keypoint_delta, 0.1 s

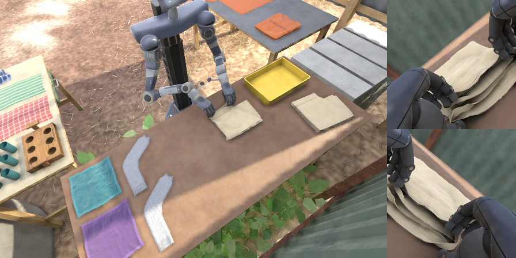R 18 1124 844, 31 92 -23, 65 -38 -65, 30, tips 15 24 125, 21 70 125, 4 70 125, -13 70 122, -28 72 109. L 138 1124 919, 7 91 -40, -30 40 87, 31, tips 15 -24 124, 21 -70 125, 4 -70 125, -13 -70 122, -27 -72 110. Base. Camera 1959, -8 84 54, 100 9 0

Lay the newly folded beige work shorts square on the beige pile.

R496498506490504516497507508t500497500i500501500m500501500r500502500l500502500 L496498506492504517496507507t500502500i500498500m500498500r500498500l500498500 B500500500
